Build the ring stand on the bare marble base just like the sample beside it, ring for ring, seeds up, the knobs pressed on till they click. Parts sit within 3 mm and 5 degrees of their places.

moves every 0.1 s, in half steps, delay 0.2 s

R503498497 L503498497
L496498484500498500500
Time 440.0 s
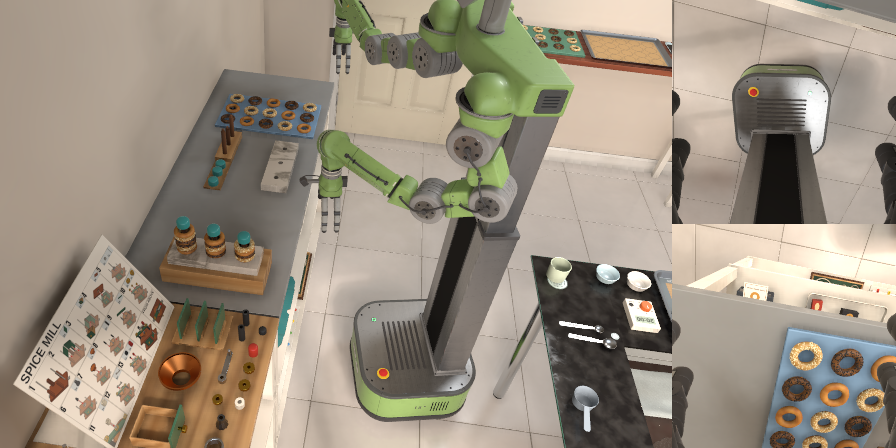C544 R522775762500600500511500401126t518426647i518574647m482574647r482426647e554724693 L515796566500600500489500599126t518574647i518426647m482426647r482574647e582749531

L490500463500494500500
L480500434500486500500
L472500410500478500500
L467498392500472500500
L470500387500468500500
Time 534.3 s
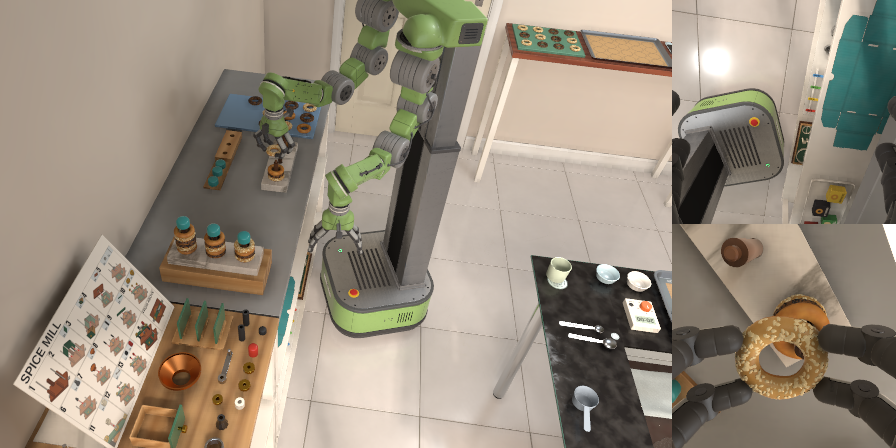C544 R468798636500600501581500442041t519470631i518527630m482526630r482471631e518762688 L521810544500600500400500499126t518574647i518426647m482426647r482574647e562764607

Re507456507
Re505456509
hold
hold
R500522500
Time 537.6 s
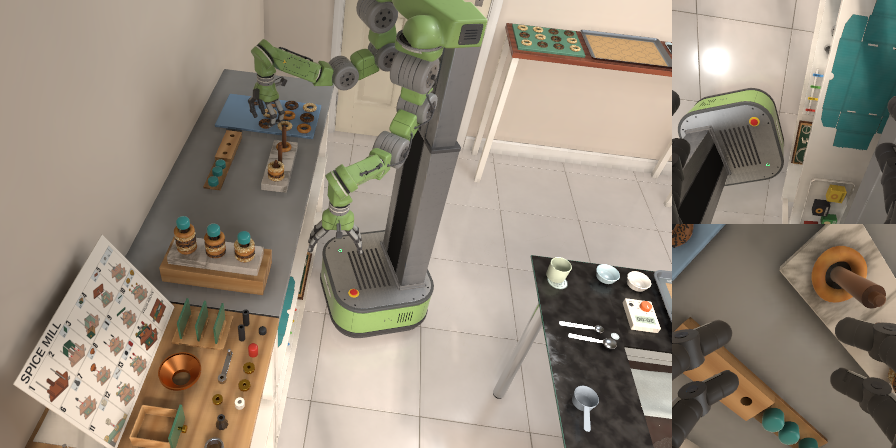C544 R456793683500600499570499429062t519461640i518539640m482539640r482461640e523758709 L521810544500600500400500499126t518574647i518426647m482426647r482574647e561765607

R474536611501512501500
R475540609503512500500
R477540608503512500500
R475540606501512501500
R475542606501512501500
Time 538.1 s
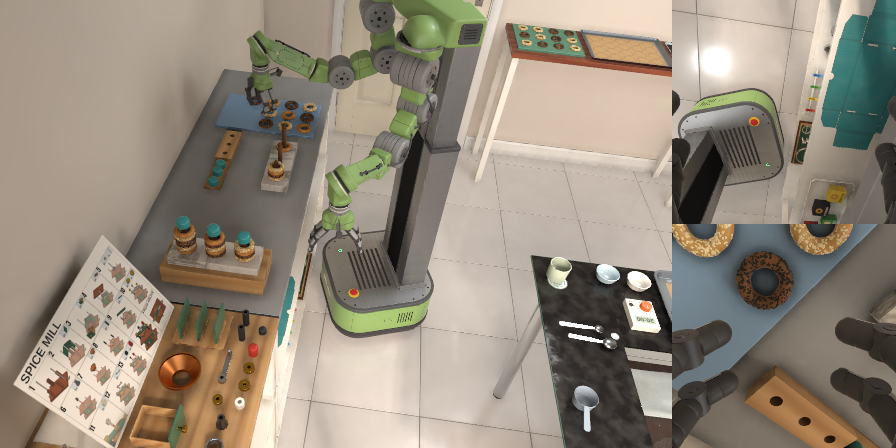C544 R448800711500600500563499422062t519461640i518539640m482539640r482461640e521762717 L521810544500600500400500499126t518574647i518426647m482426647r482574647e561765607

R474542608501510501500
R474540608501508501500
R475540606501508501500
R477538599501508501500
R482530581501506501500
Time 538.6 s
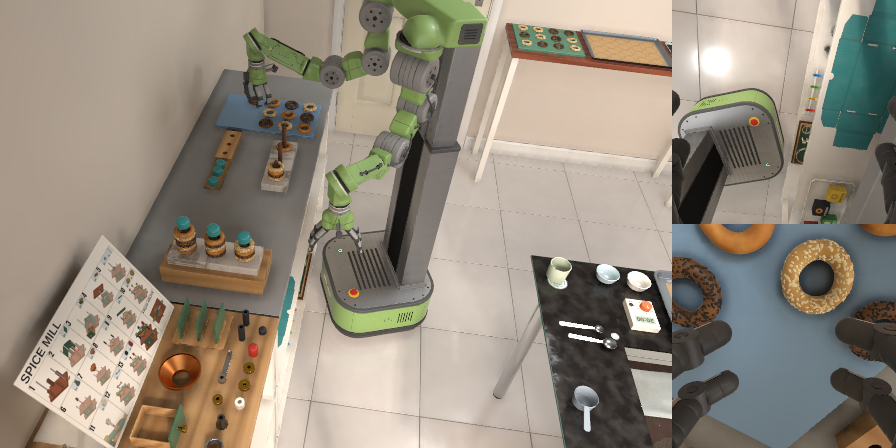C544 R441811739501600499555499416062t519461640i518539640m482539640r482461640e514766725 L521810544500600500400500499126t518574647i518426647m482426647r482574647e562765607

R487520557
R494510529
hold
hold
R501498499
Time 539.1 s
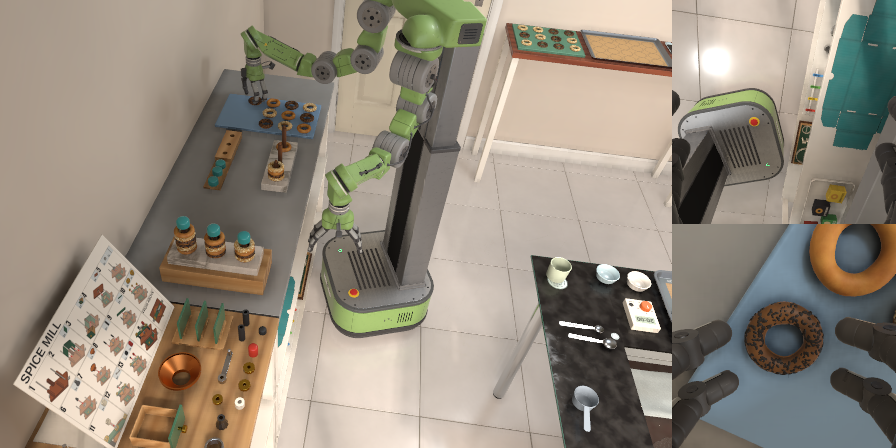C544 R437818757500600499552499414062t519461640i518539640m482539640r482461640e509767732 L521810544500600500400500499126t518574647i518426647m482426647r482574647e562765607

R501500499t500502498i500497496m500497496r500503496
R501514499t500505493i500495493m500495493r500505493
R503526497i500495493r500505493
R503530497i500496494m500496494r500505494
R501522499t500501498i500496497m500496497r500505497
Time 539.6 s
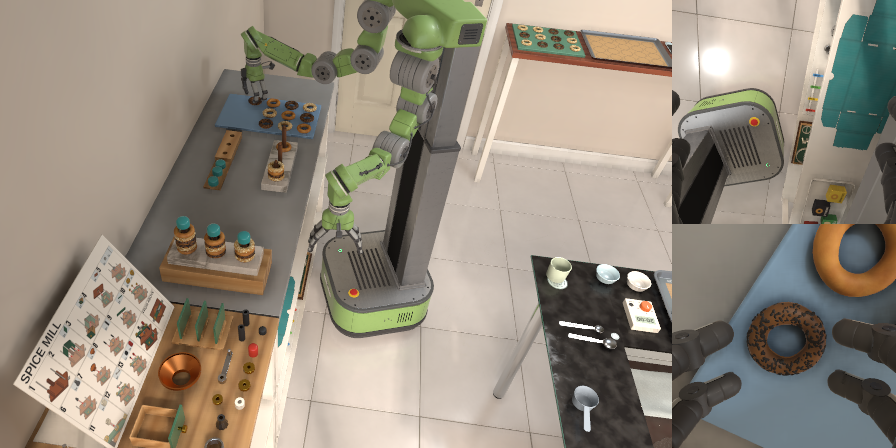C544 R436819757500600500552500414056t519464637i518536636m482535636r482464636e509767732 L521810544500600500400500499126t518574647i518426647m482426647r482574647e562765607

R503516500t500501498i500496498m500495498r500505498
R503510500t500502498i500496500r500505500
Rt500503499i500495500m500495500r500505500
Rt500504499i500499500m500495500r500499500
Rt500504500i500501500m500498500r500499500
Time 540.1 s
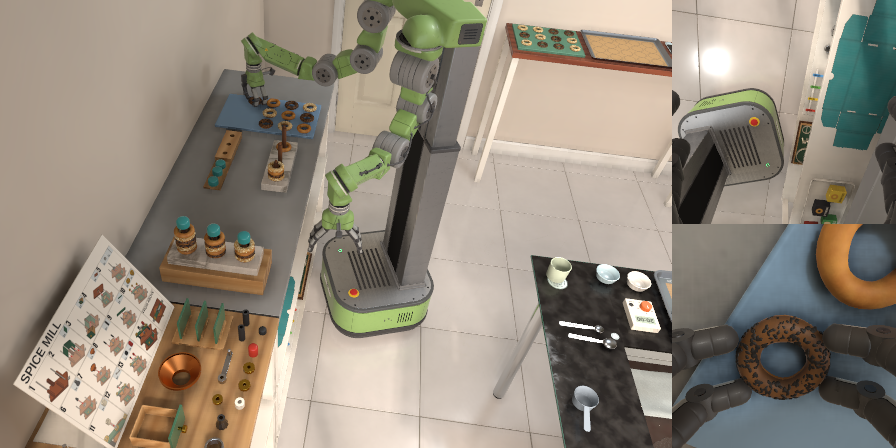C544 R437825756500600500552500414046t519467631i518529631m482529631r482472630e510769732 L521810544500600500400500499126t518574647i518426647m482426647r482574647e562765607

Rt500499500i500498499m500498499r500503499
Rt500501500i500493498m500495498r500507498
R501498499t500503499i500490497m500492497r500510497
R503482497t500505499m500491497r500510497
R506462489500498500500
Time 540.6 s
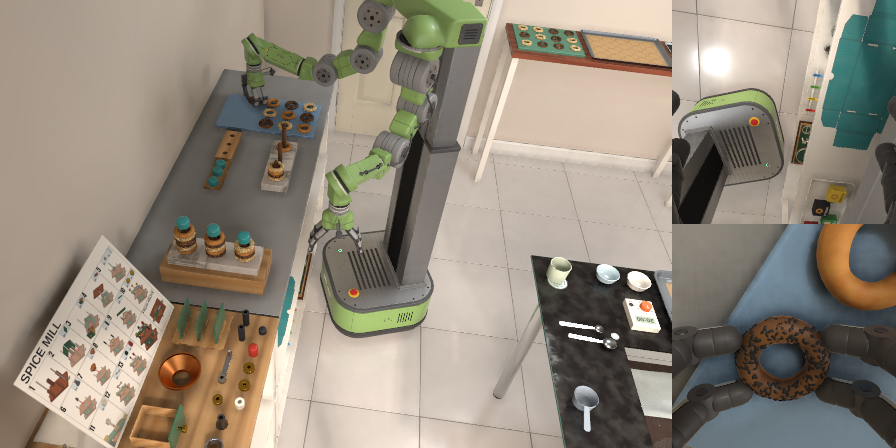C544 R437825756500600500552500414043t519469631i518528630m482527631r482472630e510769732 L521810544500600500400500499126t518574647i518426647m482426647r482574647e562765607

R513444464500496500500m500493497
R523438436500492500500
R531442412500490500500
R534450398499490499500
R536456394499488499500
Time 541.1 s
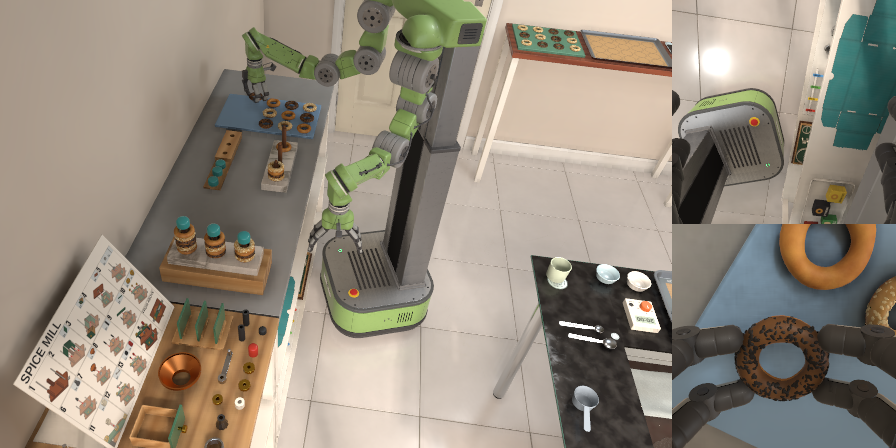C544 R439816750500600500554500416041t519470631i518527630m482525630r482473630e512768729 L521810544500600500400500499126t518574647i518426647m482426647r482574647e562765607

R535458393499486499500
R535458393499486499500
R536458394499486499500
R537458393499484499500
R537458393499484499500
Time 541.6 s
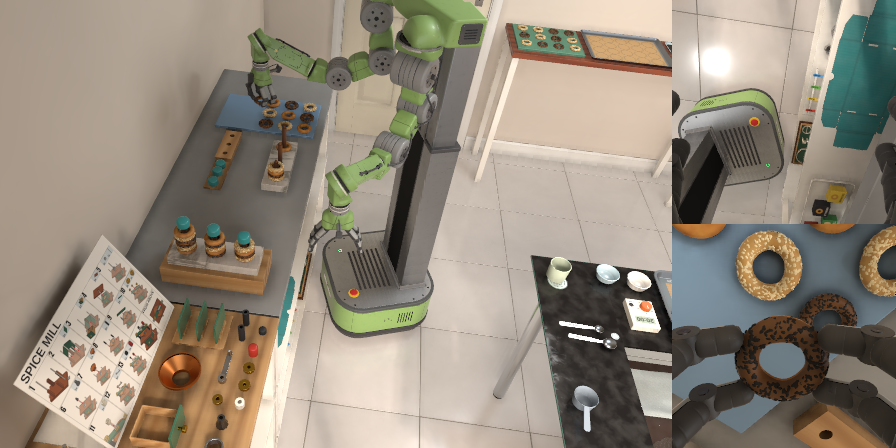C544 R447804723499600501563501422041t519470631i518527630m482525630r482473630e521765720 L521810544500600500400500499126t518574647i518426647m482426647r482574647e562765607

R536462391499484499500
R538470390499486499500
R538480387499486499500
R538490387499486499500
R538496387499486499500
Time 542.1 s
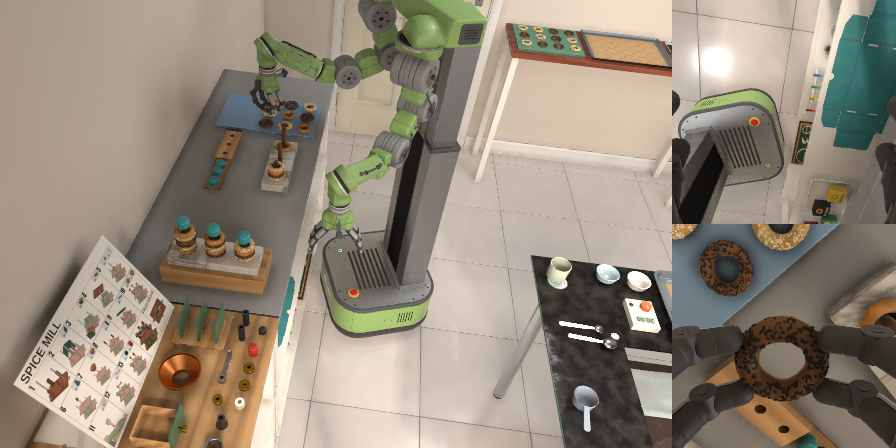C544 R457794696499600501572501431041t519470631i518527630m482525630r482473630e526759713 L521810544500600500400500499126t518574647i518426647m482426647r482574647e561765607

R539498389497488500500
R538502390497490500500
R536508397497490500500
R528514418
R521518443499496499500
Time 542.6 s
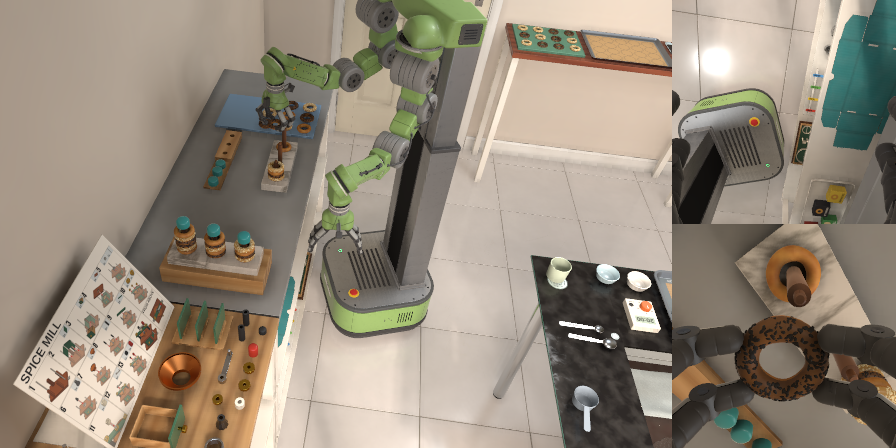C544 R466793667500600501580501439041t519470631i518527630m482525630r482473630e527758705 L521810544500600500400500499126t518574647i518426647m482426647r482574647e561765607

R510512472
R505504493t499504498m500494498
hold
hold
R503516503
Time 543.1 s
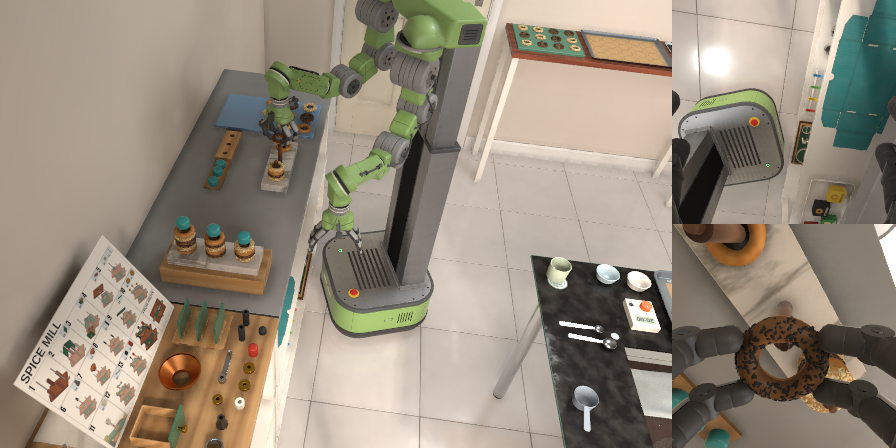C544 R470796653500600501582500442041t519470631i518527630m482525630r482473630e525761700 L521810544500600500400500499126t518574647i518426647m482426647r482574647e562765607

R504538502e508522506
R503562500e510532508 Le499498499
R501578501
R501582501499500501500
R501570501
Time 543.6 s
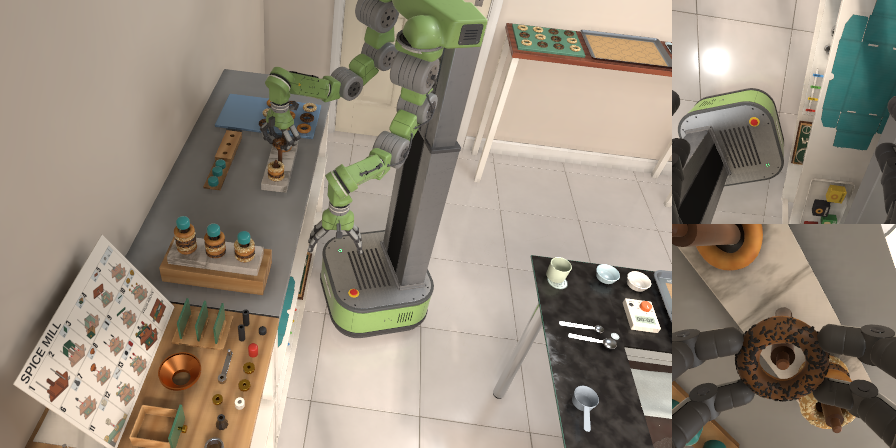C544 R471803654500600501582500442041t518470631i518527630m482525630r482473630e526765701 L521810544500600500400500499126t518574647i518426647m482426647r482574647e562765607

R503554503
R503536503
R501518501
hold
hold
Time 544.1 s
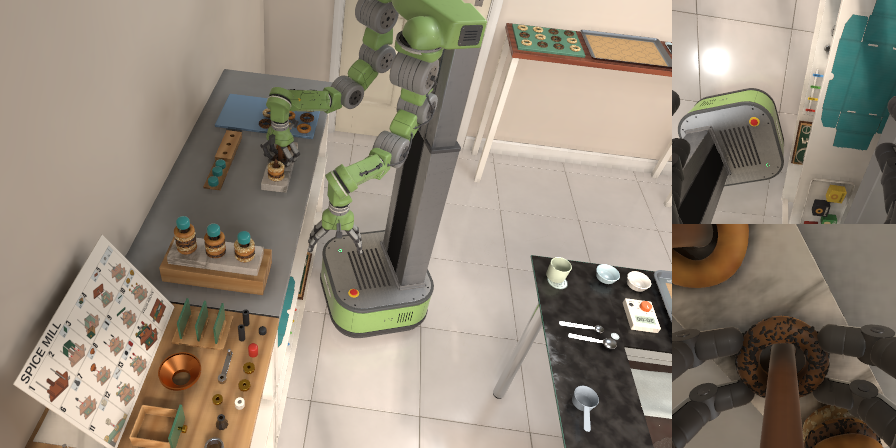C544 R471820654500600500582500442041t518470631i518527630m482525630r482473630e528774702 L521810544500600500400500499126t518574647i518426647m482426647r482574647e562764607

hold
Rt500502499i500496499m500497499r500505499
R501500504t500501500i500499500m500499500r500501500
Rt500499500i500501500m500501500r500499500
Rt500498500i500501500m500501500r500498500
R501494501t500497500i500502500m500502500r500498500
R501488501i500503500m500503500r500497500
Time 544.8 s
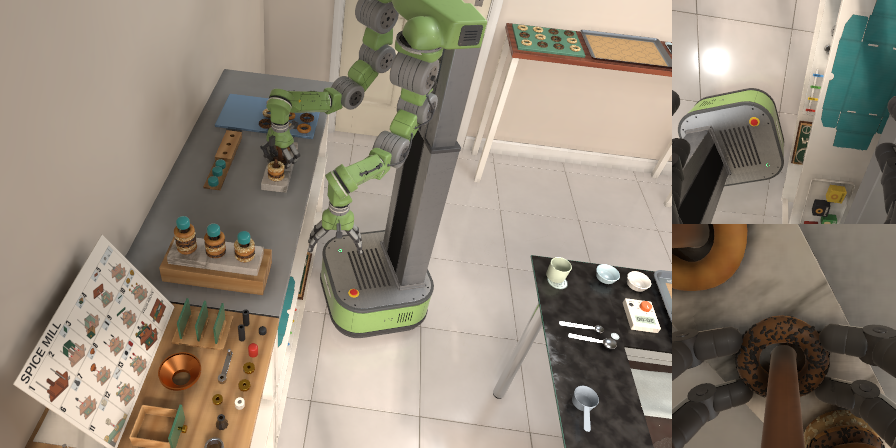C544 R471821654500600500582500442044t518469631i518528631m482527631r482472631e528774703 L521810544500600500400500499126t518574647i518426647m482426647r482574647e562764607

R501472501t500494506i500509507m500510507r500491507
R501454501t500494508i500509509m500511509r500491509
R501430501t500497506m500508507
R501410501
R501400501t501500502
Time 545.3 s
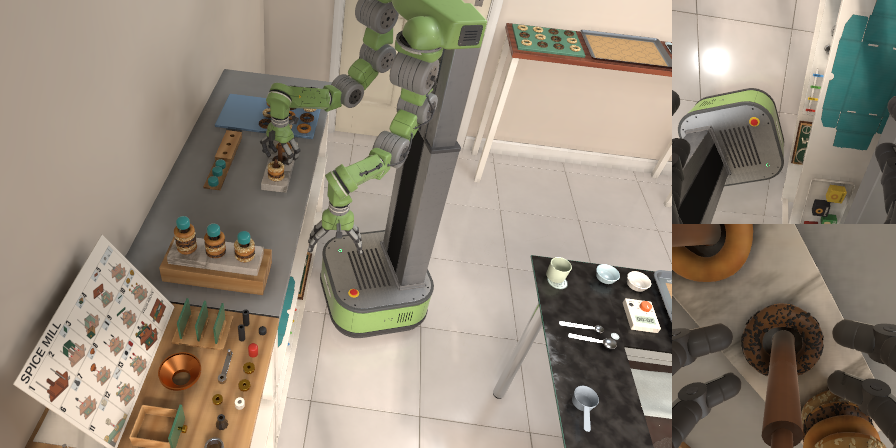C544 R471814654500600500582500442061t518462638i518538638m482538638r482462638e528772702 L521810544500600500400500499126t518574647i518426647m482426647r482574647e562764607

R501404501t501500501
R501422501
R501444501
R501472504t500499500
hold
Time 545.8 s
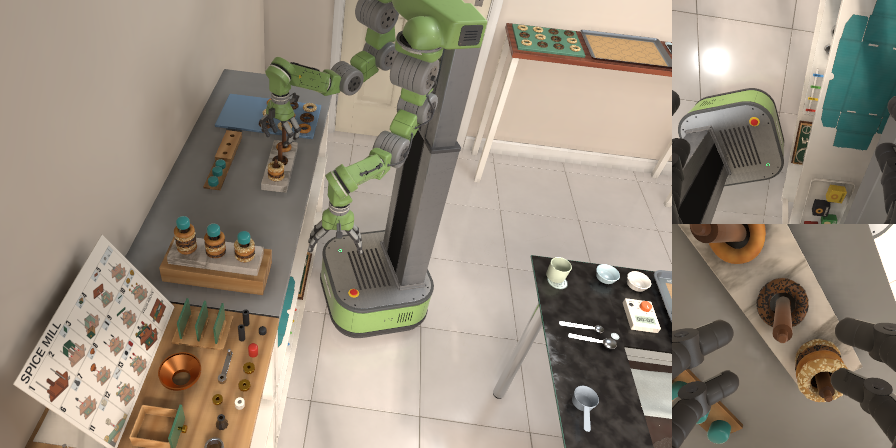C544 R471792654500600500582500442061t519462640i518539640m482539640r482461640e526758700 L521810544500600500400500499126t518574647i518426647m482426647r482574647e562764607

R501498501e505472506 Le500502500
R501498501
hold
hold
Re497502500 Le499502499
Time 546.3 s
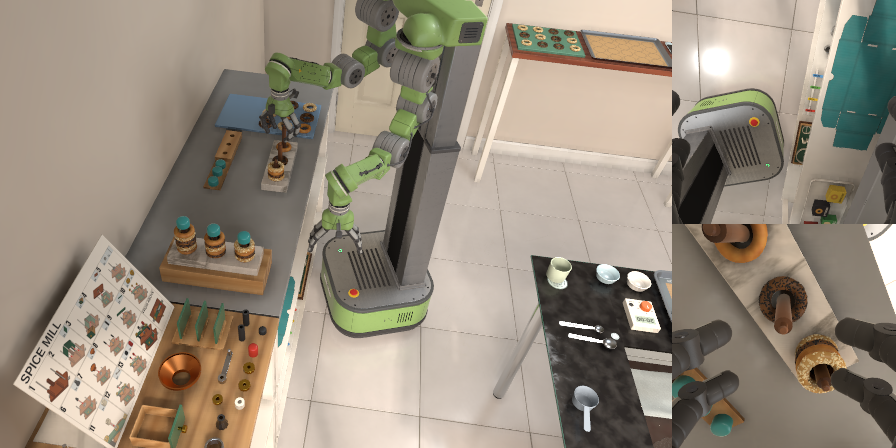C544 R471789654500600500582500442062t519461640i518539640m482539640r482461640e526751701 L521810544500600500400500499126t518574647i518426647m482426647r482574647e561764607

R501504501e497506500 L501504501e499506499
R501510501e497512500 L501510501e499512499
R501512501e497512500 L501510501e499512499
Re497506500 Le499508499
hold
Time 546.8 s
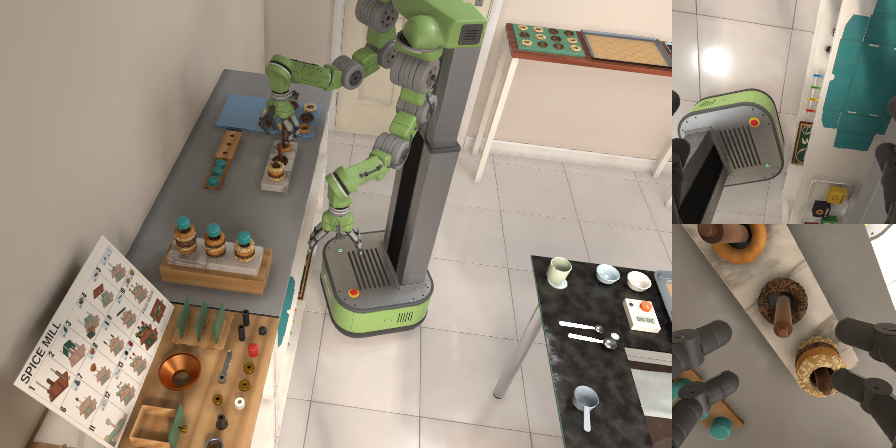C544 R471791654500600500582500442062t519461640i518539640m482539640r482461640e526753701 L521812544500600500400500499126t518574647i518426647m482426647r482574647e561766607

hold
hold
B498501500
B489504501
B474509502
L507498502 B459514503
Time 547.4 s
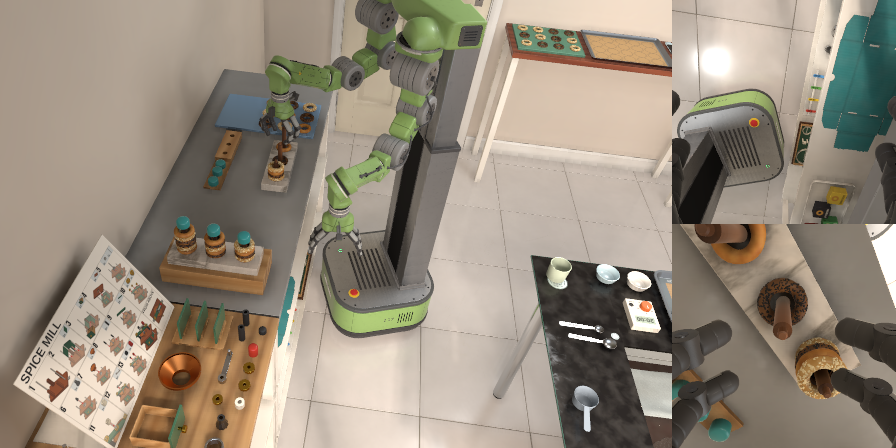C544 R471792653500600500582500442062t519461640i518539640m482539640r482461640e527754701 L522812544500600500400500499126t518574647i518426647m482426647r482574647e562767607

B449518504
B444520504
B445520504
B452517504
B464513503
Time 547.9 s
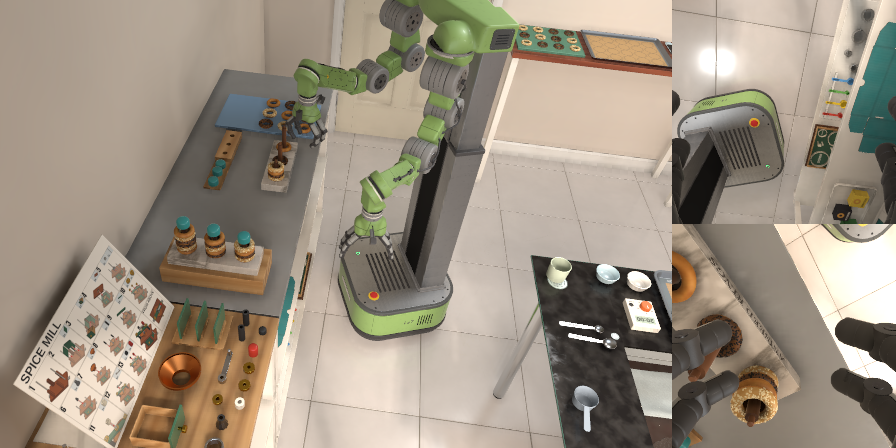C544 R497791650500600500582500443062t519461640i518539640m482539640r482461640e548754699 L549812541500600500400500498126t518574647i518426647m482426647r482574647e584767605

B479508502
hold
hold
hold
hold
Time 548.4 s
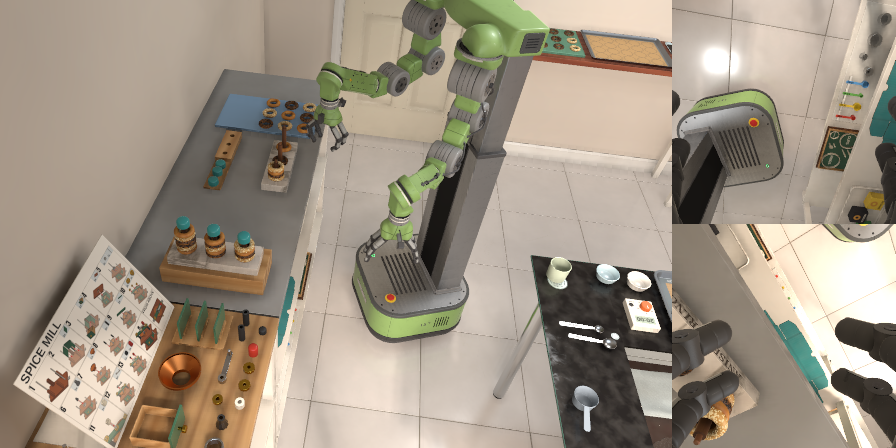C544 R510791648500600500583500444062t519461640i518539640m482539640r482461640e564754696 L563812539500600500400500497126t518574647i518426647m482426647r482574647e601767603

hold
hold
hold
hold
hold
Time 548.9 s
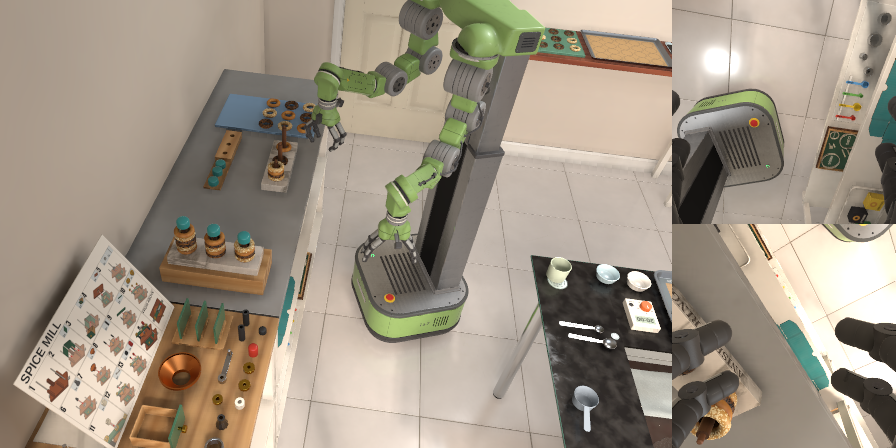C544 R510791648500600500583500444062t519461640i518539640m482539640r482461640e564754696 L563812539500600500400500497126t518574647i518426647m482426647r482574647e601767603

hold
R490500522
R484500545500502500500
R470502571500504500500
R459504589500504500500
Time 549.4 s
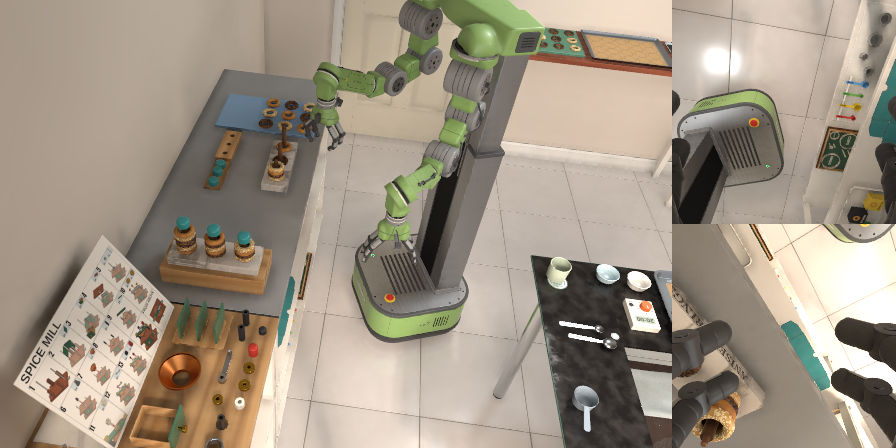C544 R508792650500600500583500444062t519461640i518539640m482539640r482461640e564754696 L562812539500600500400500497126t518574647i518426647m482426647r482574647e601767603

R453504600500506500500
R451506601501508501500
R451510601501508501500
R453514600501508501500
R454520598501508501500
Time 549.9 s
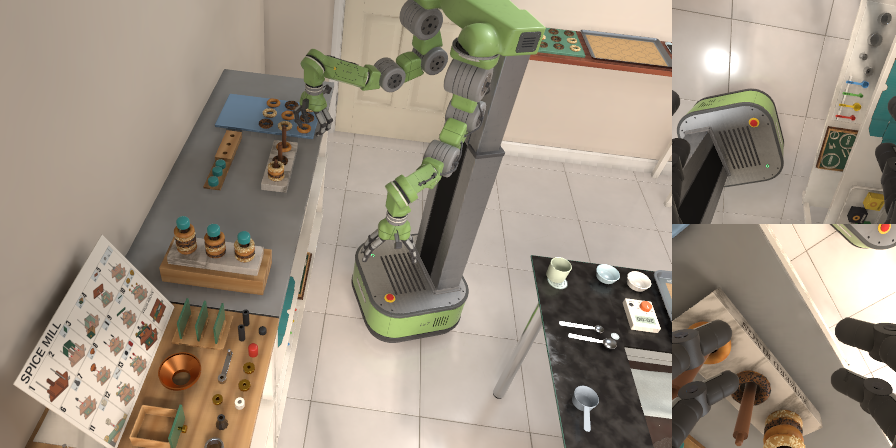C544 R497793673500600500580500440062t519461640i518539640m482539640r482461640e563754703 L562812539500600500400500497126t518574647i518426647m482426647r482574647e601767603

R454526598501508501500
R454528598500508500500
R454530598500510500500
R453530597501510501500
R455530596501508501500
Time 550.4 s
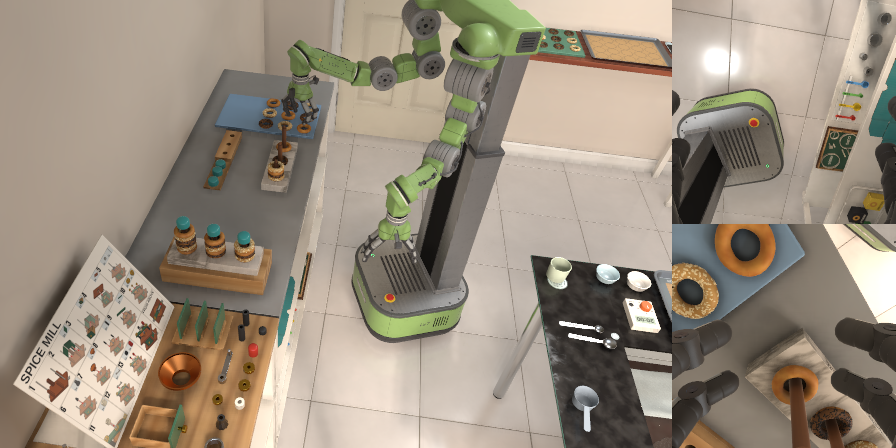C544 R484799697501600499575499434062t519461640i518539640m482539640r482461640e558756709 L562812539500600500400500497126t518574647i518426647m482426647r482574647e601767603

R455530596501508501500
R456530597501510501500e460500531
R455530596503508503500e458494531
R455530596501508501500e455494533
R455530596501508501500
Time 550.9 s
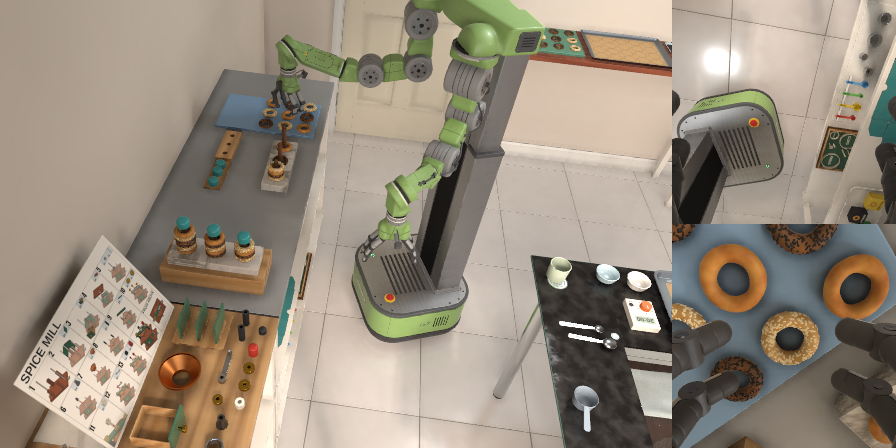C544 R472807722501600499570499428062t519461640i518539640m482539640r482461640e549758716 L562812539500600500400500497126t518574647i518426647m482426647r482574647e601767603

R453528594501508501500
R453528594501506501500
R456526589501504501500
R467520571501504504500
R477514548
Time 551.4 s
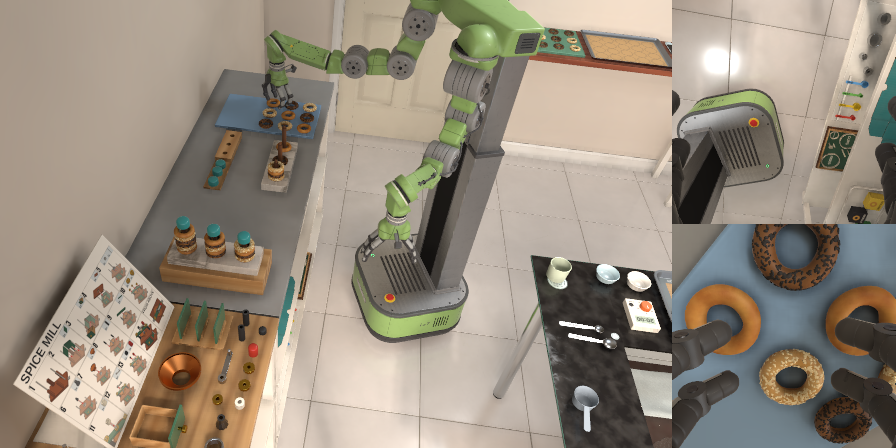C544 R460815746501600499565499424062t519461640i518539640m482539640r482461640e535756727 L562812539500600500400500497126t518574647i518426647m482426647r482574647e601767603

R489506524
hold
hold
hold
hold
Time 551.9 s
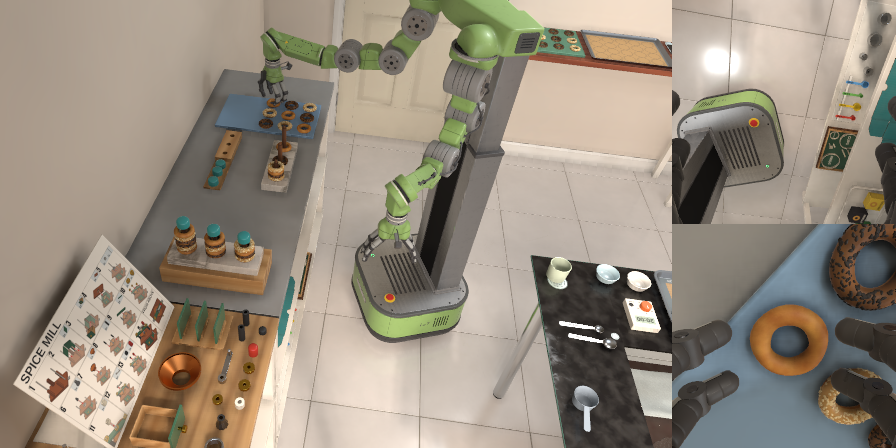C544 R455818755500600500564500423062t519461640i518539640m482539640r482461640e529753732 L562812539500600500400500497126t518574647i518426647m482426647r482574647e601767603

hold
R503500497
hold
R503500497
hold
hold
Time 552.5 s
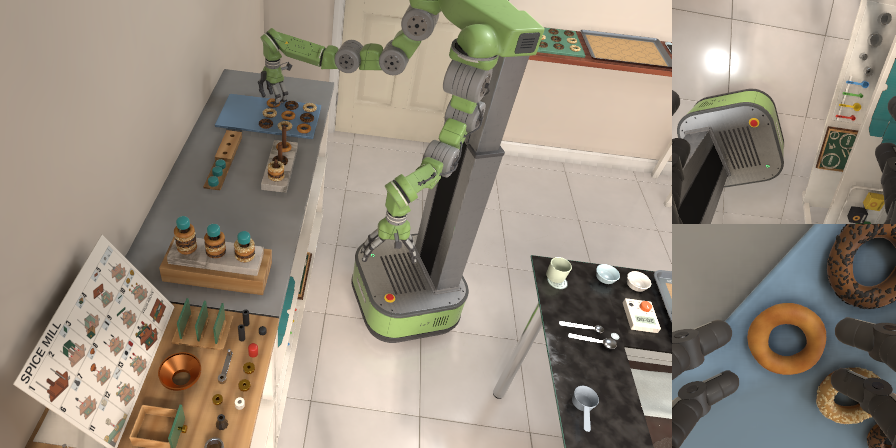C544 R455818755500600500564500423062t519461640i518539640m482539640r482461640e530754732 L562812539500600500400500497126t518574647i518426647m482426647r482574647e601767603

hold
R504512499t500504495i500495493m500495493r500505493
R506526497t500505493
R506530497i500495493m500495493r500505493
R501522499t500502497i500496496m500495496r500505496
R501516499t500501498i500495498m500495498r500505498
R503510500t500501498i500496499m500496499r500504499
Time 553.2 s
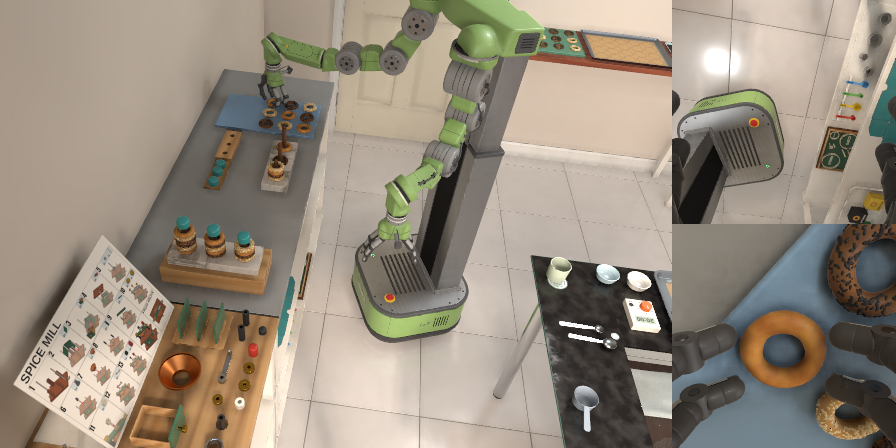C544 R456822754500600500564500423051t519466634i518533633m482534633r482467633e530755732 L562812539500600500400500497126t518574647i518426647m482426647r482574647e601767603

R503504500t500502498i500495500m500495500r500505500
Rt500504499i500499500m500495500r500501500
Rt500504500m500495500
Rt500499501i500499500m500499500r500501500
Rt500501500i500495498m500496498r500506498
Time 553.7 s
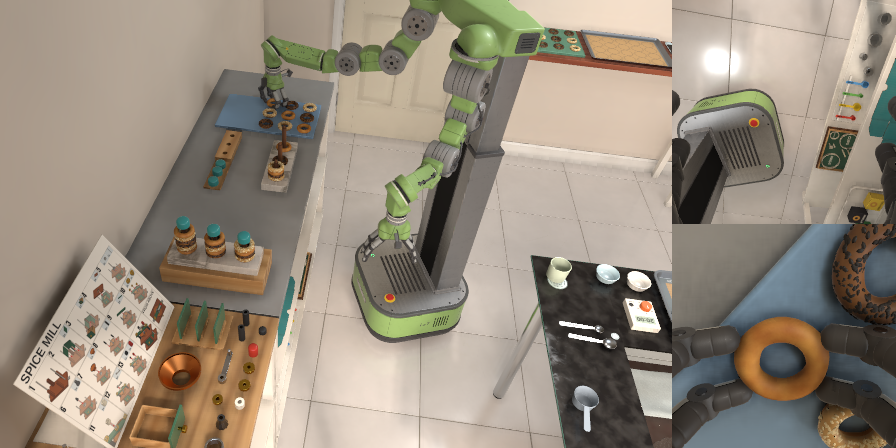C544 R456825754500600500564500423044t519469631i518528631m482527631r482472631e530756732 L562812539500600500400500497126t518574647i518426647m482426647r482574647e601767603

R503498500t500503499i500491497m500493497r500509497
R503484497t500505498i500490496m500491496r500510496
R503464489i500492498m500492497
R507444466500498500500
R511434441500496500500
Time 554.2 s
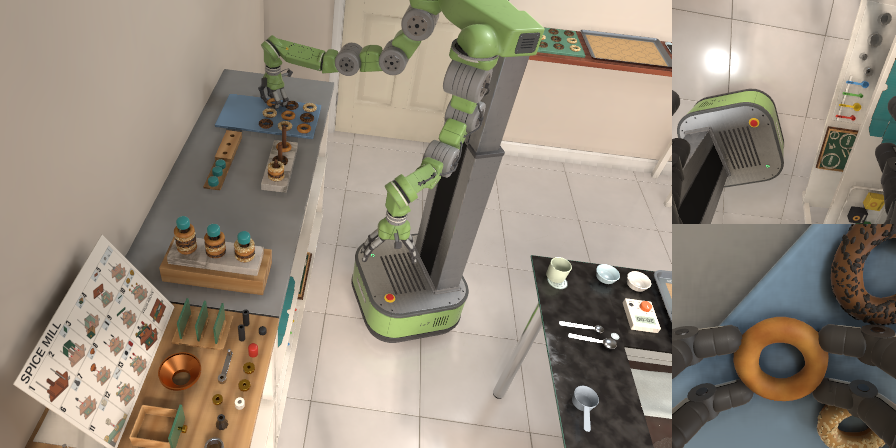C544 R456824754500600500564500423041t519470631i518527630m482525630r482472630e530756732 L562812539500600500400500497126t518574647i518426647m482426647r482574647e601767603

R514438417500494500500r500509497
R514446403500492497500
R515452394500492497500
R515452394499492499500
R518454395499490499500
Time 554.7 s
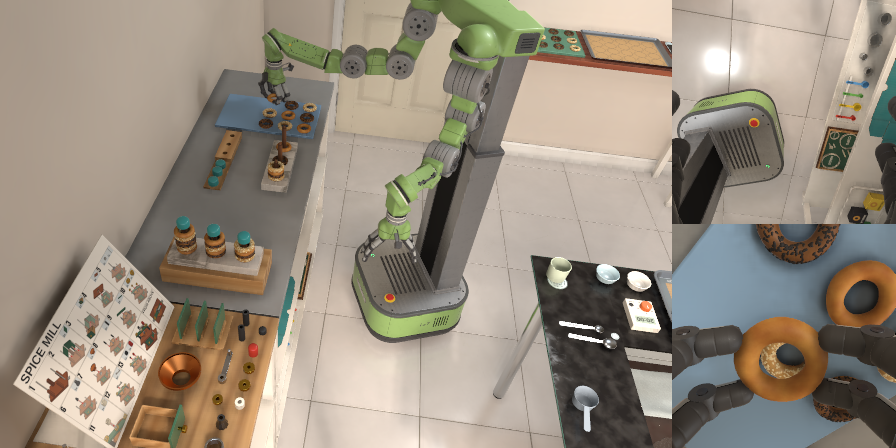C544 R458810738499600500567501426041t519470631i518527630m482525630r482473630e534755724 L562812539500600500400500497126t518574647i518426647m482426647r482574647e601767603

R516452396499490499500
R516454396499490499500
R516456393499490499500e506476459
R518466392499490499500e505480458
R516474390500492500500e501486456
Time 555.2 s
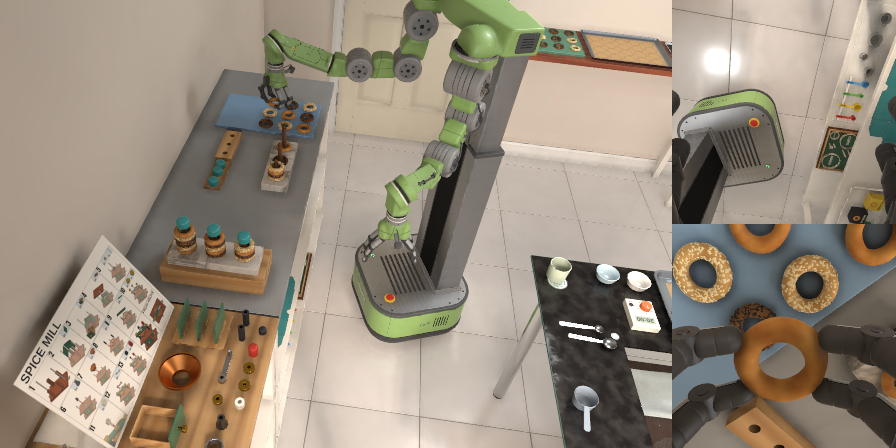C544 R462798712500600501573501431041t519470631i518527630m482525630r482473630e538752713 L562812539500600500400500497126t518574647i518426647m482426647r482574647e601767603

R518488389499492499500e499496455
R516492390497490500500e496496455
R518498389497492500500e498496456
R518500389499492501500
R518502392500494500500
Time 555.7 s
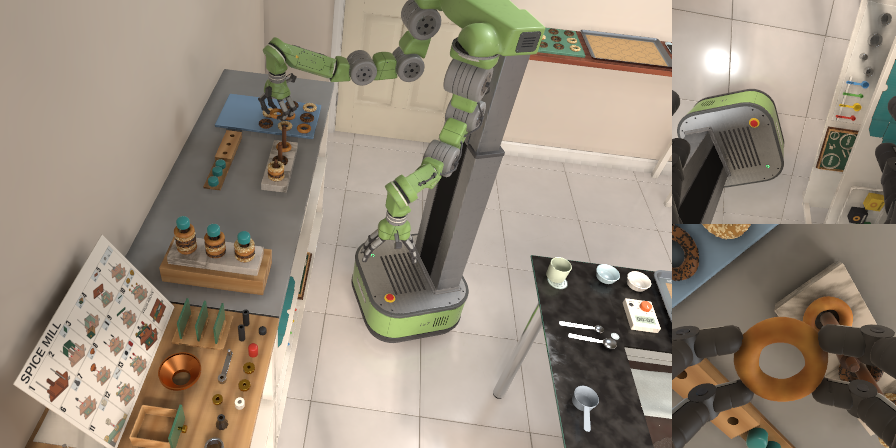C544 R466793683500600501578500438041t519470631i518527630m482525630r482473630e539749702 L562812539500600500400500497126t518574647i518426647m482426647r482574647e601767603

R516506399500494500500
R514514420
R509518448497498500500
R505512476
hold
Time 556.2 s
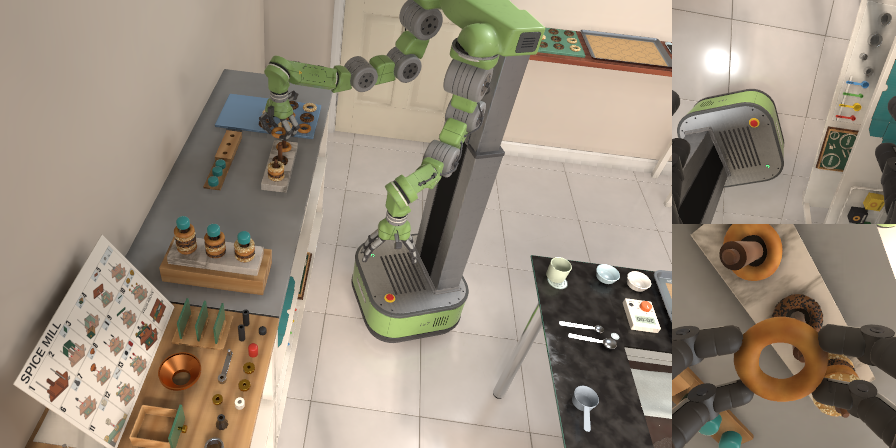C544 R470795657500600501581501442041t519470631i518527630m482525630r482473630e537748690 L562812539500600500400500497126t518574647i518426647m482426647r482574647e601767603

hold
hold
hold
hold
hold
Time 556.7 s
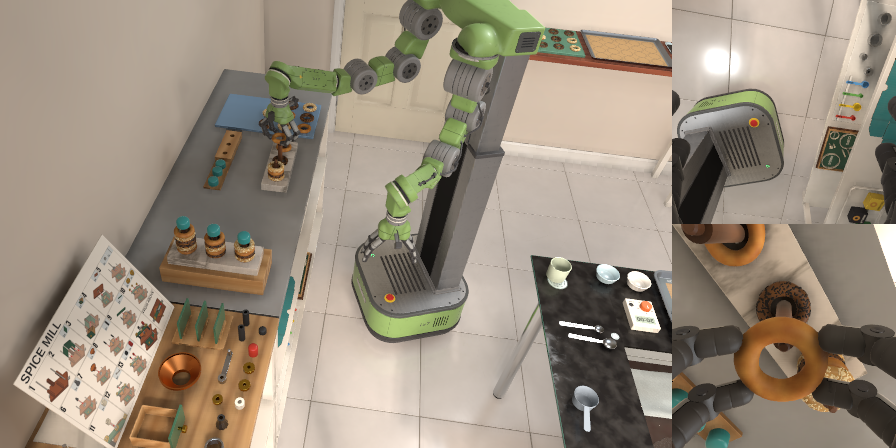C544 R471796654500600500581500442041t519470631i518527630m482525630r482473630e537749689 L562812539500600500400500497126t518574647i518426647m482426647r482574647e601767603

R501498504
R503498506
hold
hold
hold
R503524500t499505498m500494498r500509498
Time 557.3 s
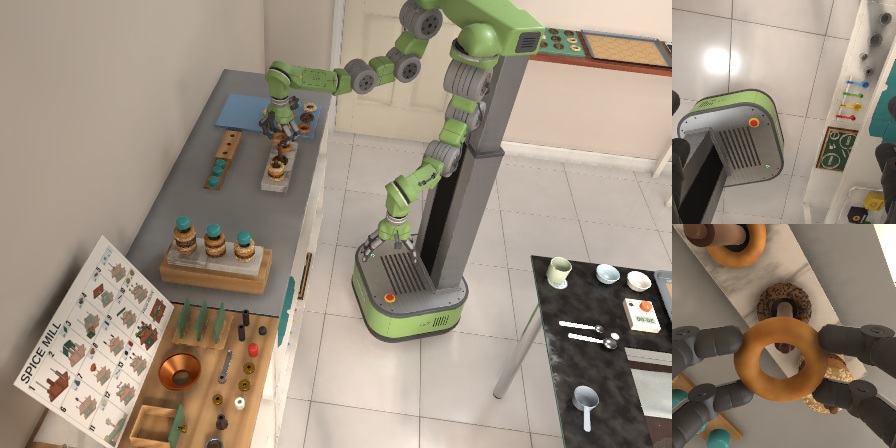C544 R471796654500600500581500442041t519470631i518527630m482525630r482473630e537749689 L562812539500600500400500497126t518574647i518426647m482426647r482574647e601767603

R501552499
R503578500
R501586501
R503576503
R501552501
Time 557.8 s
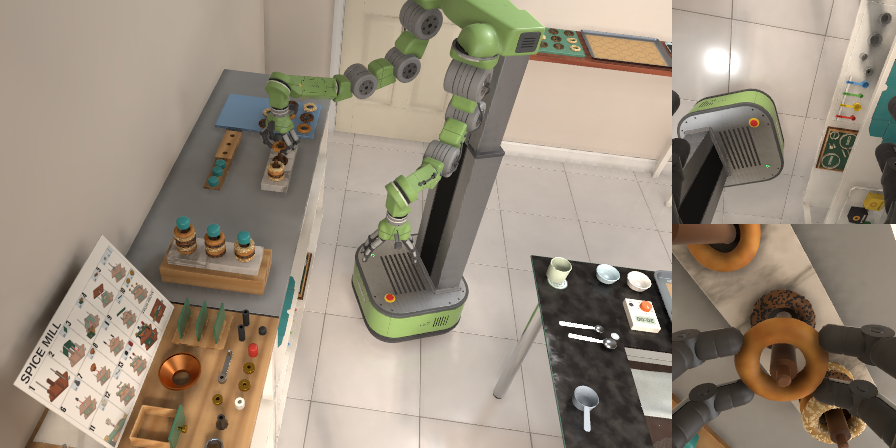C544 R471808654501600500581500442041t518470630i518527630m482525630r482473630e538754689 L562812539500600500400500497126t518574647i518426647m482426647r482574647e601767603

R501522501
hold
hold
hold
R500502503t500503498i500494498m500495498r500506498
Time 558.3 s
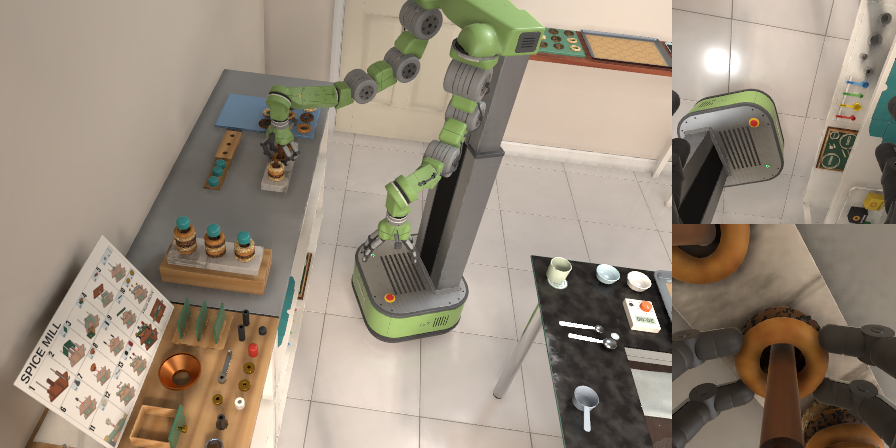C544 R471817653500600500581500442041t518470630i518527630m482525630r482473630e539759690 L562812539500600500400500497126t518574647i518426647m482426647r482574647e601767603

Rt500501500i500498500m500498500r500502500
Rt500499500i500501500m500501500r500499500
Rt500499500i500501500m500501500r500499500
R503494503t500498500i500502500m500502500r500498500
R503486503t500498500i500502500m500502500r500498500
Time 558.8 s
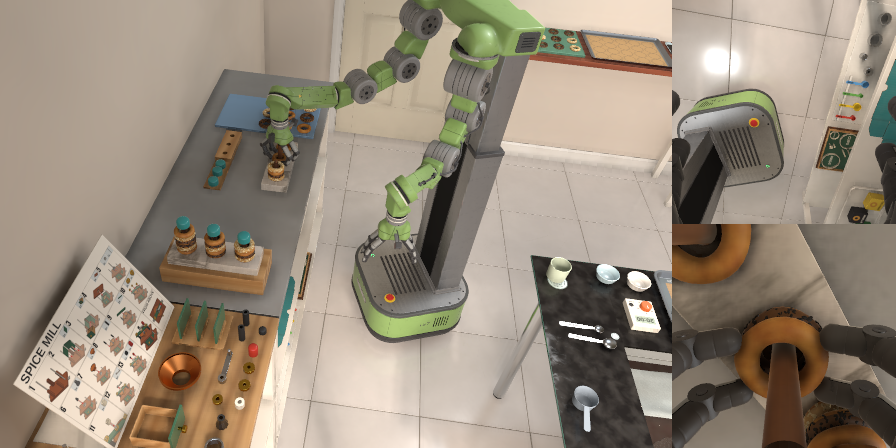C544 R471818654500600500581500442043t518469631i518528631m482527631r482472631e539759690 L562812539500600500400500497126t518574647i518426647m482426647r482574647e601767603

R501470501t500495503i500506503m500507503r500494503
R501452501t500493508i500510509m500512509r500490509
R503426503500502500500t500495508m500510508
R501408510500506500500i500504505m500505505r500496505
R496408531500508500500t501499503
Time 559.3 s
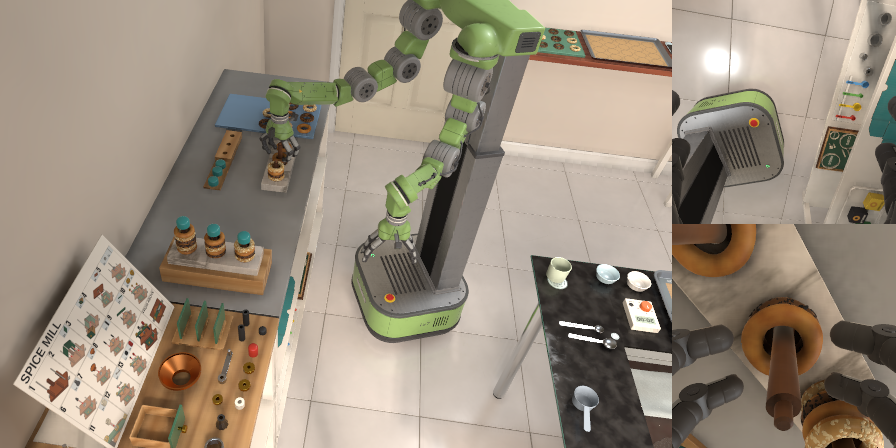C544 R471810654500600500581500442059t518462636i518537637m482537637r482463637e539757690 L562812539500600500400500497126t518574647i518426647m482426647r482574647e601767603

R490426558500508500500
R485456584500506500500t501500500
R483482603501508499500t500501499
R479496611501508499500t500500499e495490545
R479500611501510499500
